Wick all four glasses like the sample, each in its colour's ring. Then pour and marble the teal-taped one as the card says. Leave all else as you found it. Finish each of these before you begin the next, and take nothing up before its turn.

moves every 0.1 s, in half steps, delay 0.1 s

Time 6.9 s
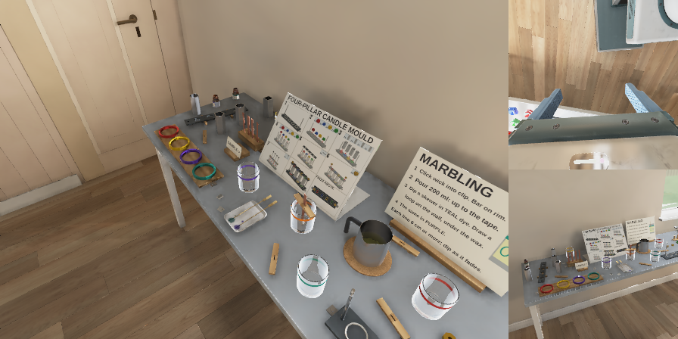C541 R492633245500600501421500561110e413537238

hold
R500496500
R500484500e500484500
R500468500e502466501
R500456500e500456500
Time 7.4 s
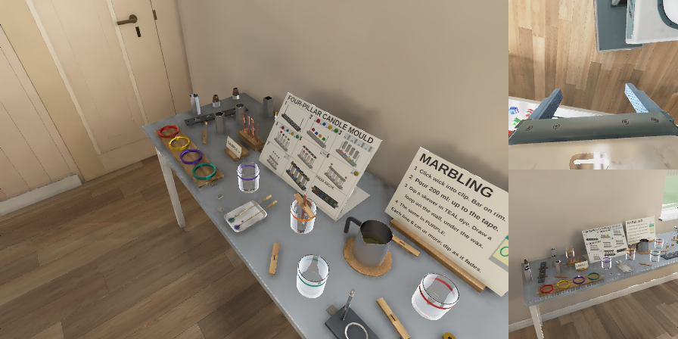C541 R492630245500600501421500561110e413534238

R500448500e495458496
R500450500e497458498
R500454500e498458499
R500458500e500458500
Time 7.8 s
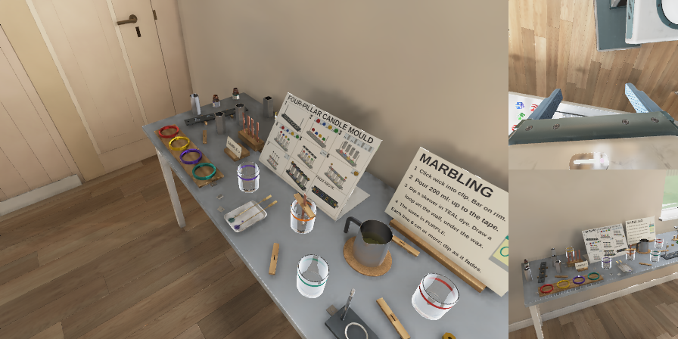C541 R492620245500600501421500561110e412525238

R500458500e500458500
R500458500e500458500
R500462500e502458501
R500460500e502458501
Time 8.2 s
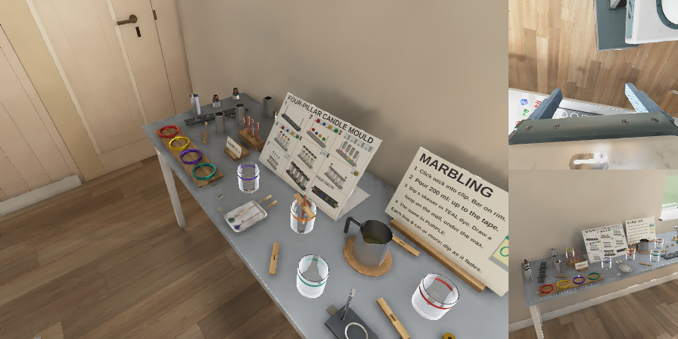C541 R492611245500600501421500561110e412516238

R500464500e503456502
R500476500e506464505
hold
hold
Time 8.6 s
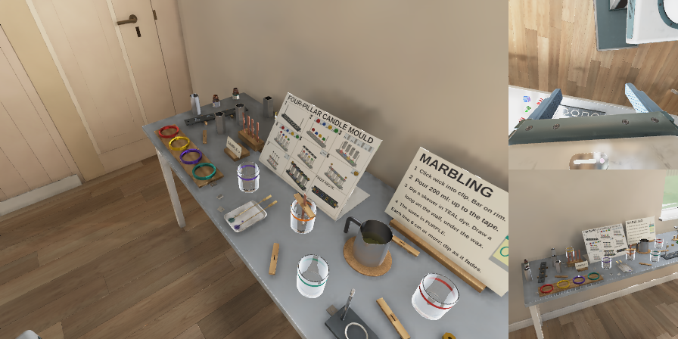C541 R492606245500600501421500561110e413509238

hold
hold
hold
R517514491
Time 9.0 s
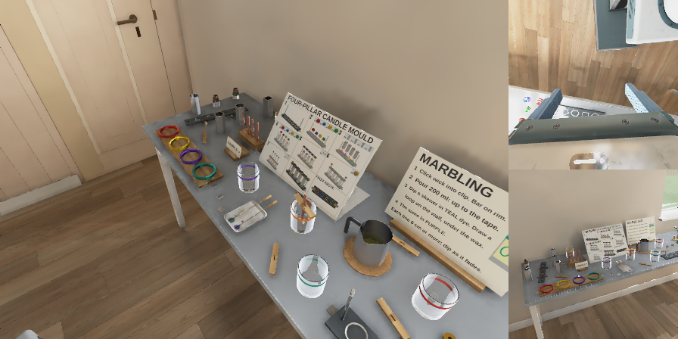C541 R492606245500600501421500561110e413509238

R534530479500502500500
R556548467500504500500
R569558457500506500500
R576564450500506500500
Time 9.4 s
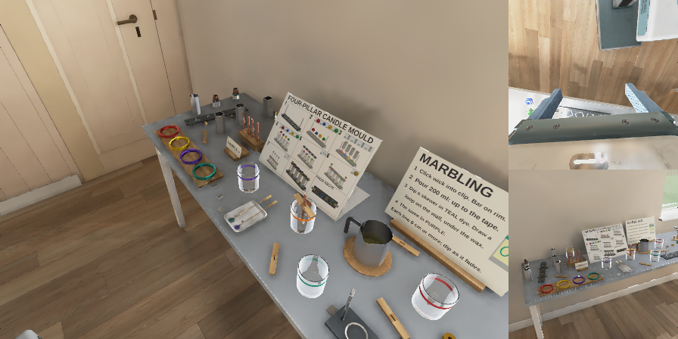C541 R500613240500600501422499562110e423509247

R579568450498506499500
R580570448498508499500
R579570450498508499500
R578568452500506500500
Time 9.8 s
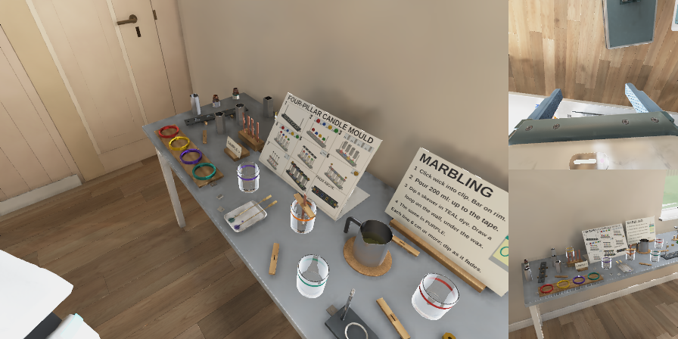C541 R519629229500600500426500567110e457520263

R574564454501506498500
R562554462
R548540471500504497500
R531524483
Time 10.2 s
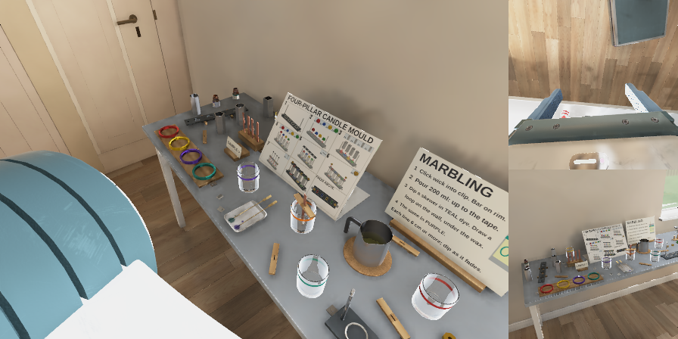C541 R533641220500600500428500569110e475530261

R517514491
R508506496500500500500
hold
hold
